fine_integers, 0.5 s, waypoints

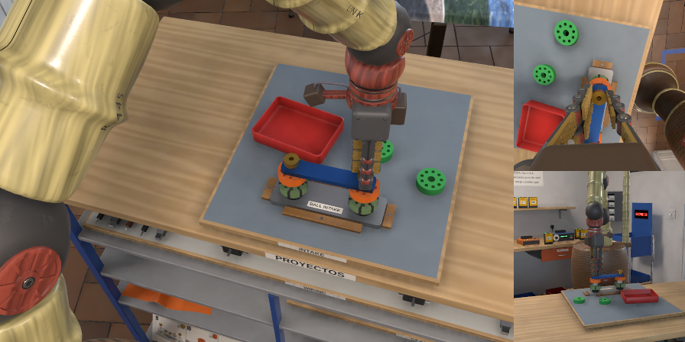R 576 -138 130, 0 0 -100, -95 -30 0, 23. Camera 9 -295 868, 53 34 -78, 44 -90 -9
57567,-13766,12982,25369,-18524,37,2297

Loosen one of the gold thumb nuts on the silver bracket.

57595,-13719,13015,31427,-610,26,1664
